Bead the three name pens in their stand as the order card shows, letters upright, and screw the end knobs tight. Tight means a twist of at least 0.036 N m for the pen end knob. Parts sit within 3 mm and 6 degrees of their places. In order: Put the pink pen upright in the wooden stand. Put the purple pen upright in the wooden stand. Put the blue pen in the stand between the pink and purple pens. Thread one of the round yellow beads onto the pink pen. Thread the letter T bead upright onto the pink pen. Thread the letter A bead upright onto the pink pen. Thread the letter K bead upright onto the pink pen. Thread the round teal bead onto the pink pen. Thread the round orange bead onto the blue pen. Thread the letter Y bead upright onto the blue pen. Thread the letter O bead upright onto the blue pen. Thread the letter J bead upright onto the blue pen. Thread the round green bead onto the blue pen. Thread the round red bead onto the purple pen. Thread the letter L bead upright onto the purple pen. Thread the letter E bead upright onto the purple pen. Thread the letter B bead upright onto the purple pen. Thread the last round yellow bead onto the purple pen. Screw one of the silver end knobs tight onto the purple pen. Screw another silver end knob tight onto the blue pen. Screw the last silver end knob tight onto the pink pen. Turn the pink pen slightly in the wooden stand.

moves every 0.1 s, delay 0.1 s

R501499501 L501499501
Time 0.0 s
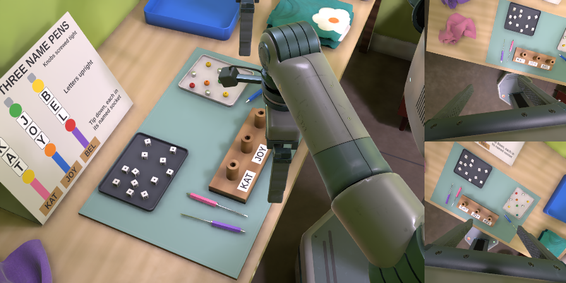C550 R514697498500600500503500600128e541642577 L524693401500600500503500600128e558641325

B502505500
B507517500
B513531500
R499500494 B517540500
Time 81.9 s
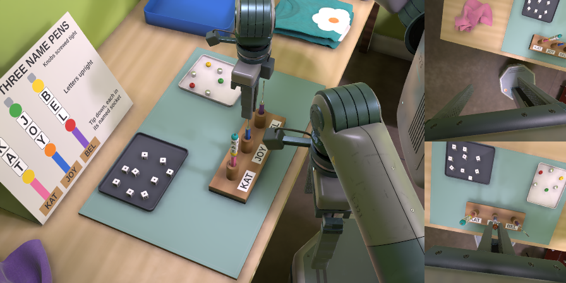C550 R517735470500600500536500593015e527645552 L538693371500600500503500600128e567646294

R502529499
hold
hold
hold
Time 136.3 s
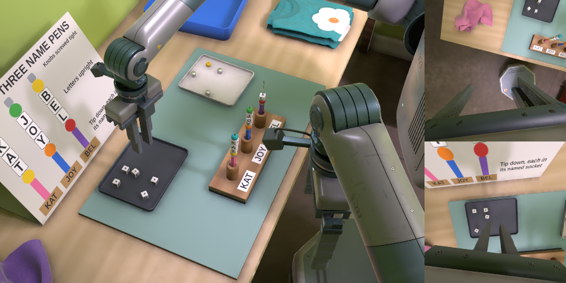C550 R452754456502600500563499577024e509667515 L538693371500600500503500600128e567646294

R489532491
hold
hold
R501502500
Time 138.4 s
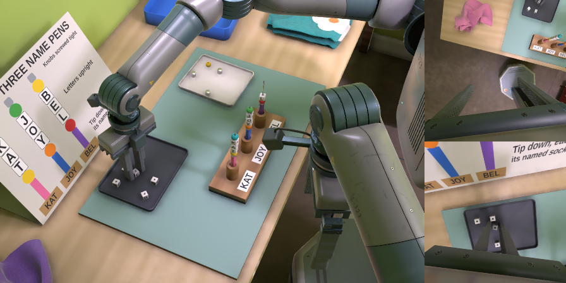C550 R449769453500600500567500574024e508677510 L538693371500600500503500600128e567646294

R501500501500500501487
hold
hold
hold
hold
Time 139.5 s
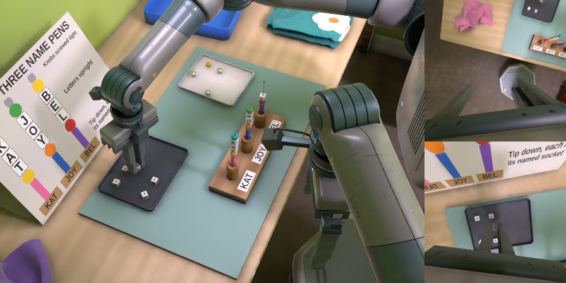C550 R453760455499600500565501576014e510668519 L538693371500600500503500600128e567646294

R565444532500488499500
R570449534500489499500
R573453535500490498500
R575456536500490498500e533465554
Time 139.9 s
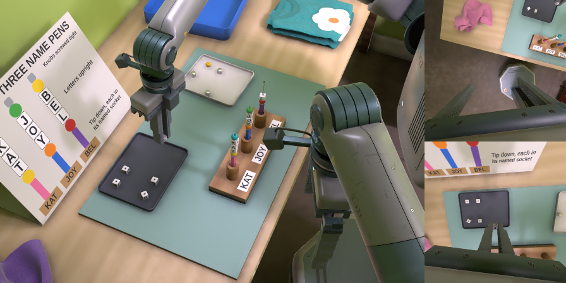C550 R472742464498600500556502583014e518653538 L538693371500600500503500600128e567646294

R576459537501490498500e536468552
R577461537501490498500e538471551
R578464538501490498500e540476550
R579467538500489498500e542481550
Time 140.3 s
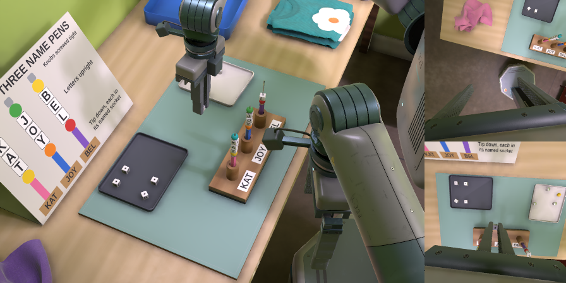C550 R495730476498600500547501588014e530643555 L538693371500600500503500600128e567646294

R578472538500489498500e543485547
R570480534
R558487528501495499500
R539493519
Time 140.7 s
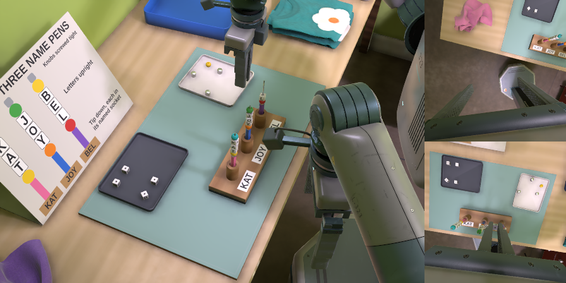C550 R518721487499600499537501593014e543639569 L539693371500600500503500600128e567646294

R521497510
hold
R503500501500500499500
hold
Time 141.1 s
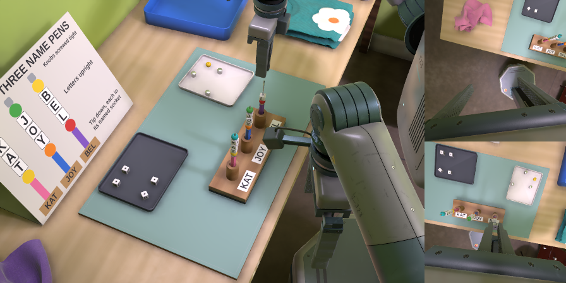C550 R525720491499600500536500593014e545639572 L538693371500600500503500600128e567646294

hold
hold
R503505500
R505510499
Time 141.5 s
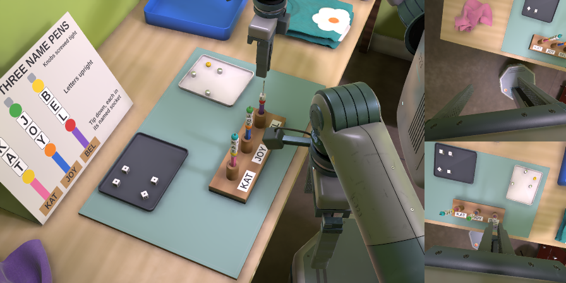C550 R525721491500600500536500593014e545639572 L538693371500600500503500600128e567646294

R505513499
R504513499
R502514500
R502517500e494508499
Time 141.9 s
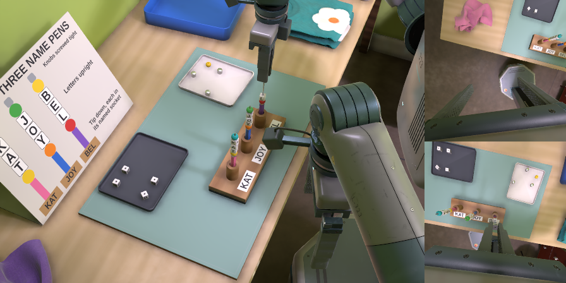C550 R526724490500600500536500593014e544640572 L538693371500600500503500600128e567646294

R501524500e492510498
R501529500
R501529500
R501524501
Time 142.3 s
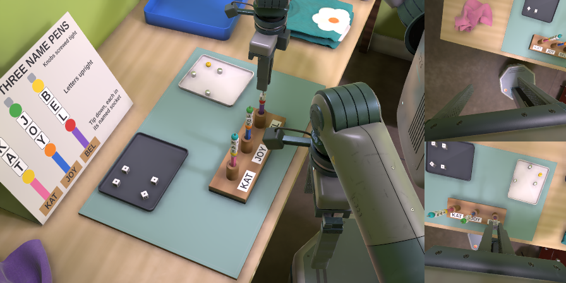C550 R526733490500600500536500593014e541645571 L538693371500600500503500600128e567646294

R502515500
hold
hold
R501500501
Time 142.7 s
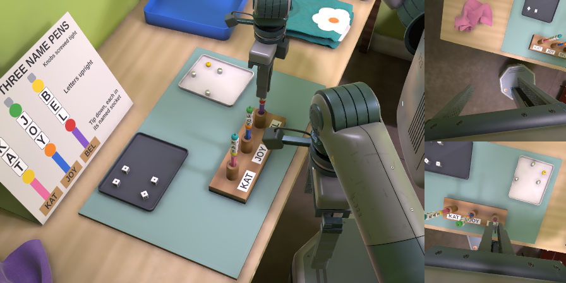C550 R526737490500600500536500593014e540647571 L538693371500600500503500600128e567646294

hold
hold
hold
R501500500
R500500500
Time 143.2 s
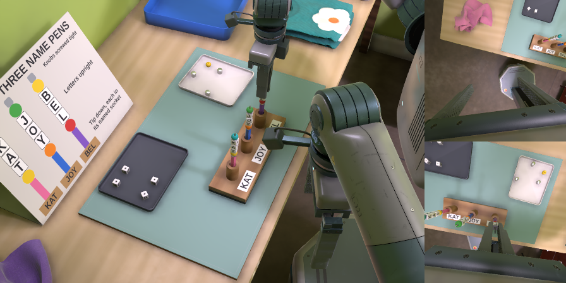C550 R526737490500600500536500593014e540647571 L538693371500600500503500600128e567646294

hold
hold
hold
R501500500500500500510
hold
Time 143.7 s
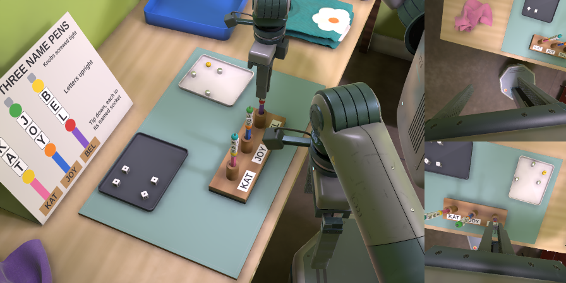C550 R526737490500600500536500593014e540647571 L538693371500600500503500600128e567646294

hold
hold
R500497501
R492486503
